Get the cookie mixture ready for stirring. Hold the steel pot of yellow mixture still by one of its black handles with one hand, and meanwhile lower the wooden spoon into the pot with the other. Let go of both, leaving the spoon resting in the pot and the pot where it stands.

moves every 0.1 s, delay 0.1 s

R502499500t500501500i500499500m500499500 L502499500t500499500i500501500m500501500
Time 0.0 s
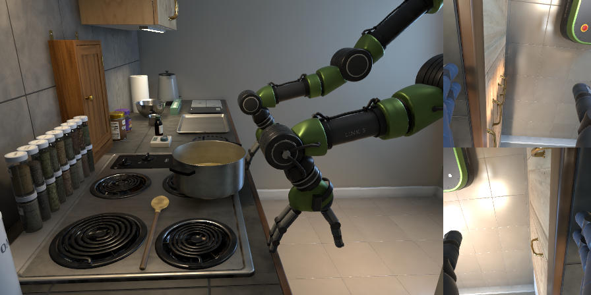C520 R542605502500600500400500494126t500425646i512574647m488574647e606519505 L548605391500600500600500506126t500575645i512426647m488426647e612519395

R501499501499500501500t500509500i500491500m500491500 L501498500500502500500t500491500i500509500m500509500
R501499503498501502500t500512500i500488500m500488500 L498497500499504501500t500488500i500512500m500512500
R500501507496501505500t500511500i500489500m500489500 L493494501498509501500t500489500i500511500m500511500
R499501511494502508500t500510499i500490499m500490499 L488491501496515502500t500489500i500511500m500511500
R498502516491503512500t500511500i500489500m500489500 L482487502494523503500t500489500i500511500m500511500
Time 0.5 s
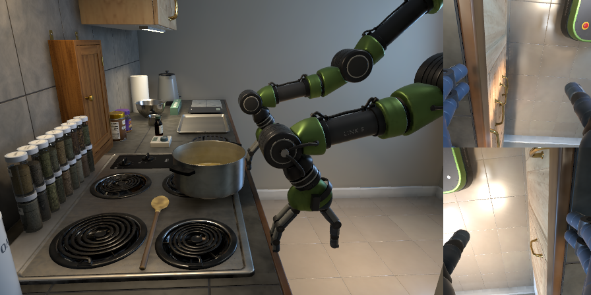C520 R541605502499600499400499495112t500435646i512564647m488564647e607520506 L547605391500600500600500503113t500566646i512436647m488436647e611518396

R497499520488503515500t500511500i500489500m500489500 L478485503492530503500t500489500i500511500m500511500
R498496521486502518500t500512500i500488500m500488500 L474482503490536503500t500489500i500511500m500511500
R499492521485501520500t500511500i500489500m500489500 L473482503488538503500t500489500i500511500m500511500
R499488518485499521500t500511500i500489500m500489500 L472482503488540503500t500489500i500511500m500511500
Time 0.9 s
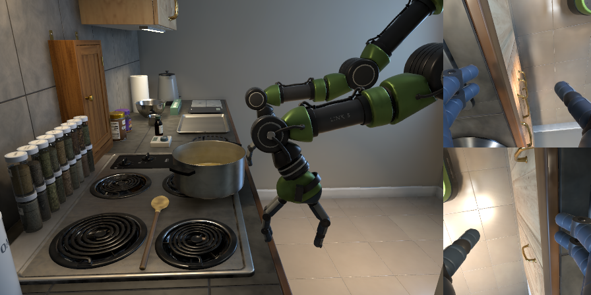C520 R540605508483598487401483499084t500449646i512550647m488550647e616528511 L539601392495600492596502472085t500552646i512450647m488450647e606513400

R499485515485498521500t500511500i500488500m500488500 L471483503487540503500t500489500i500511500m500511500
R498482512486496521500t500512500i500488500m500488500 L471484503487540502500t500489500i500512500m500512500
R497481509486495522500t500512500i500488500m500488500 L472486503487540502500t500488500i500512500m500512500
R495481506487494522500t500505500i500497500m500497500 L472488503486539502500t500488500i500512500m500512500
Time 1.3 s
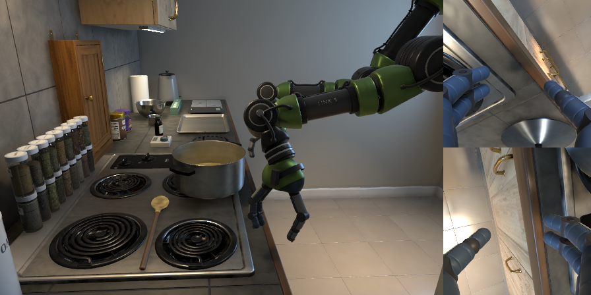C520 R538601513462588470408461502057t500462646i512536647m488536647e629535516 L529596393487598483574498433059t500539646i512462647m488462647e605511406

R494481503488493522500t500509498i500493499m500493499 L473490502486539502500t500487500i500513500m500513500
R493481501490492523500t500504500i500496500m500496500 L473491502485539501500t500494500i500505500m500505500
R492482500491492523500t500509498i500493499m500493499 L474493501485539501500t500491497i500507498m500507498
R491483500492492524500t500518494i500485496m500485496 L474493501485539500500t500495500i500505500m500505500
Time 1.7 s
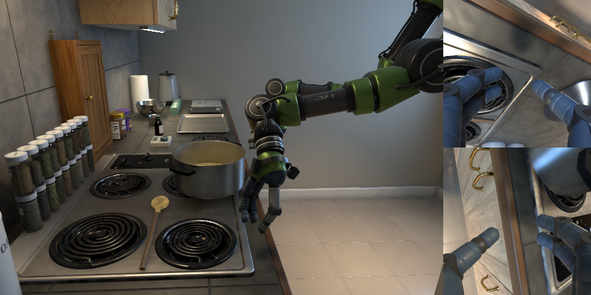C520 R536595514445571456420440503040t500472645i512529646m488529646e636539518 L519592393477594476538487409032t500525646i512476647m488476647e607513410

R491484499493492524500t500504499i500497499m500497499 L475495500484539500500t500491497i500507498m500507498
R491485499494492524500t500495502i500502501m500502501 L474495500484539500500t500484494i500513496m500513496
R490486498495492525500 L475496500484539500500t500497499i500502499m500502499
R490488498495493525500 L475496500484539500500t500493498i500506499m500506499
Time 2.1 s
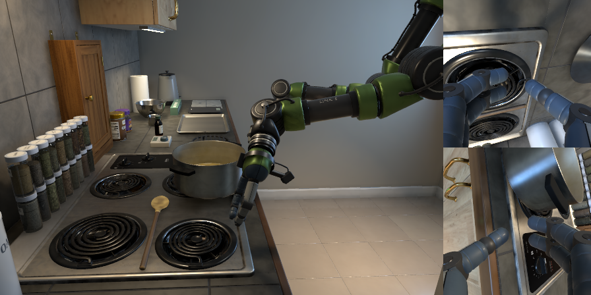C520 R532589514434550445439421502026t500479643i512522645m488522645e641540519 L510590394466590473496470405015t500515643i512483645m488483645e610516411

R490490498496493525500 L475497500484539500500t500509504i500494503m500494503
R490492498496493525500 L475497500483539500500
R490495498497493525500 L476497501483538500500t500508503i500495502m500495502
R489498498497493524500 L476496501484538500500
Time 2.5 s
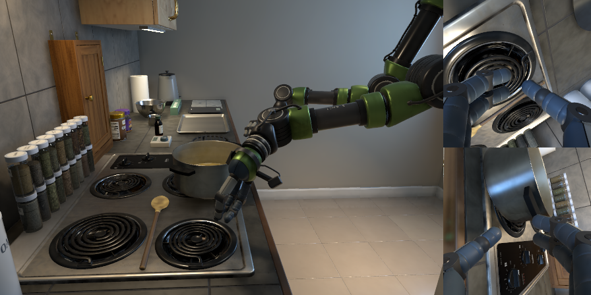C520 R528586513428528436463407502035t500473646i512526647m488526647e643541520 L501589394456586474457454422016t500516644i512483646m488483646e614521409

R488501498498493524500 L477496501485538500500
R488504498498493522500 L479496500487535499500
R489506499499494519500 L483496500488530499500
R491505499499496515500 L488496500491523499500
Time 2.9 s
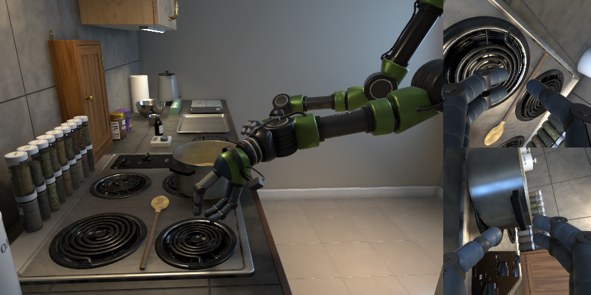C520 R525585512429509430486401503036t500473646i512526647m488526647e639539522 L493588395447582478433444452021t500520645i512481647m488481647e616522406

R494504499499498510500 L493497500494517500500
R498503499500499506500 L497497499497510500500
R500501499500499503500
L502498499500502500500
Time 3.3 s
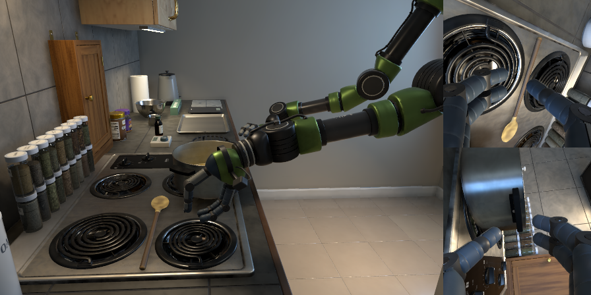C520 R521587512432496427502400504036t500473646i512526647m488526647e634537524 L488588395443581484422441478021t500520645i512481647m488481647e615522403

R501499499
hold
hold
hold
hold
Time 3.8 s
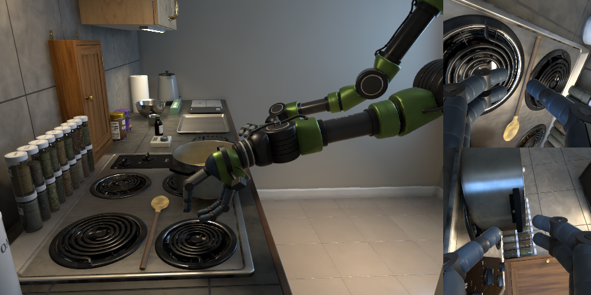C520 R521587512432495427503400504036t500473646i512526647m488526647e633537524 L488588395443581485422441479021t500520645i512481647m488481647e615522403

R502498499
R503497499
hold
R502498499
hold
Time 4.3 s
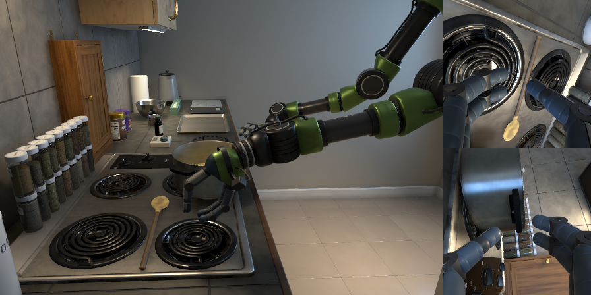C520 R521587512432495427503400504036t500473646i512526647m488526647e634537524 L488588395443581485422441479021t500520645i512481647m488481647e615522403

hold
L502497499
hold
hold
Re500504500 Le499503500
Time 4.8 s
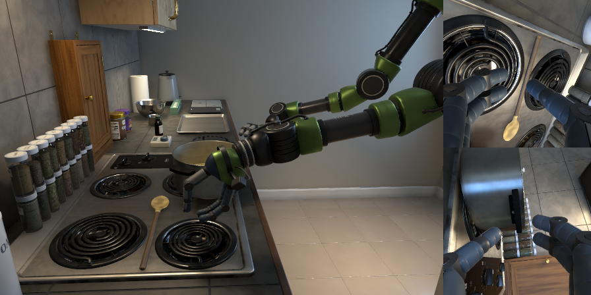C520 R521587512432495427503400504036t500473646i512526647m488526647e634537524 L488587395443581485422441479021t500520645i512481647m488481647e615522403

hold
Re502509499 Le501509500
R501498499e502511499 Le502511500
Re503513499 Le503514500
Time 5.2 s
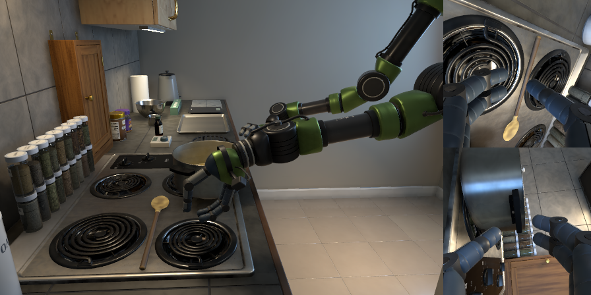C520 R521587512432495427503400504036t500473646i512526647m488526647e635538524 L488587395443581485422441479021t500520645i512481647m488481647e616524402

Re503514498 L501497500e502515500
Re503515499 Le503516500
Re503516498 Le503517500
Re503518498 Le503519500
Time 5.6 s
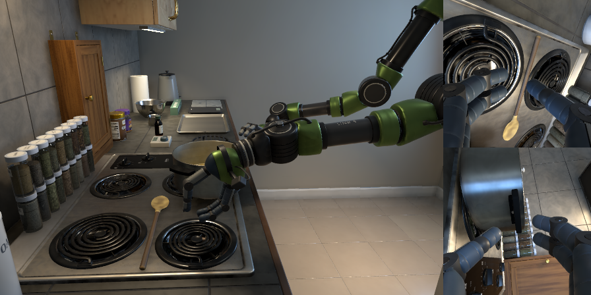C520 R521587512432495427503400504036t500473646i512526647m488526647e636543523 L488587395443581485422441479021t500520645i512481647m488481647e617529402

Re503519498 L502498499e503520499
Re503520498 Le503521499
Re503521499 Le502522499
Re503523499 Le502523500
